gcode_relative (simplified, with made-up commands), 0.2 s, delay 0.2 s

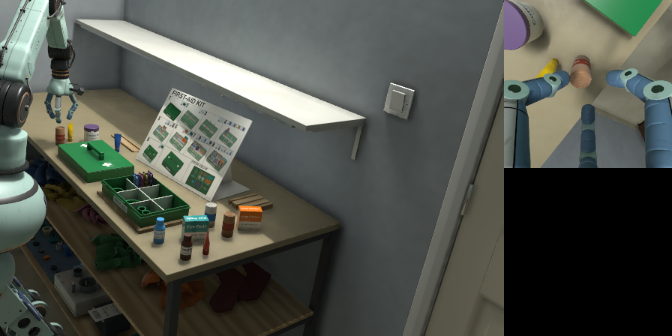R 307 458 118, 0 -1 -100, -100 0 0, 48, tips 0 -32 146, 28 16 147, -28 16 147. Base. Camera -406 -1406 779, 63 68 -38, 77 -63 14

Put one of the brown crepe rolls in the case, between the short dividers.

G4 P0
